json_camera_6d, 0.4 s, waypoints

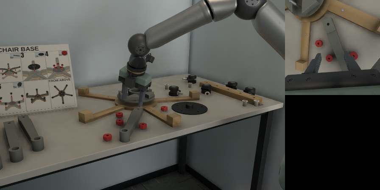R -38 18 1037, -12 82 56, 86 37 -34, 60. Camera 427, 1 -95 -30
{"arm": {"position": [-0.038, 0.018, 1.037], "rotation": [0.488, -0.442, 0.753, 0.864, 0.367, -0.344], "gripper": 0.060}}

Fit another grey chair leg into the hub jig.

{"arm": {"position": [-0.031, 0.000, 1.070], "rotation": [0.161, -0.603, 0.781, 0.986, 0.062, -0.155], "gripper": 0.060}}
